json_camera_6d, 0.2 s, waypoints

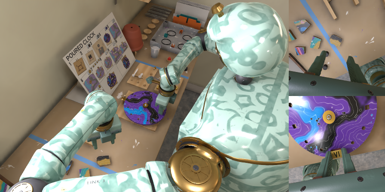R 79 60 1020, -8 65 75, 39 -67 63, 23. L -141 163 789, -10 65 75, 92 -24 32, 50. Base. Camera 867, 9 -66 -75
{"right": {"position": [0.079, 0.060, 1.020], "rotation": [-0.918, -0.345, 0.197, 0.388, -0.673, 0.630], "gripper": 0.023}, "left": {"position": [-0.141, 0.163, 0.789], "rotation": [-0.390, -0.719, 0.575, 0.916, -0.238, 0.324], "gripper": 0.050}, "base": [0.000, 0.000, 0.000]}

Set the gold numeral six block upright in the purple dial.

{"right": {"position": [0.079, 0.059, 1.021], "rotation": [-0.918, -0.345, 0.197, 0.388, -0.673, 0.630], "gripper": 0.015}, "left": {"position": [-0.141, 0.163, 0.789], "rotation": [-0.390, -0.719, 0.575, 0.916, -0.238, 0.324], "gripper": 0.050}, "base": [0.000, 0.000, 0.000]}
